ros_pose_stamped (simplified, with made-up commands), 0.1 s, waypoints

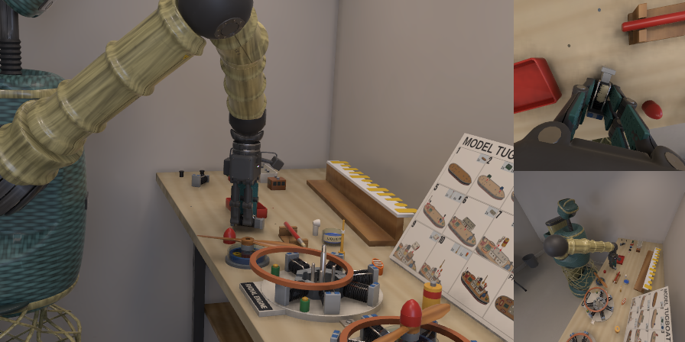R 555 -35 35, 0 1 -100, -44 -90 0, 27. Camera 287 -1454 457, 20 96 -21, 98 -20 4
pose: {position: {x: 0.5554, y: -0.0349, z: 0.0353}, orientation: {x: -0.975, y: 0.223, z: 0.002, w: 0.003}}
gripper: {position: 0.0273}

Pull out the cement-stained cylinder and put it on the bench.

pose: {position: {x: 0.5561, y: -0.0356, z: 0.0287}, orientation: {x: -0.976, y: 0.220, z: 0.001, w: 0.003}}
gripper: {position: 0.0206}
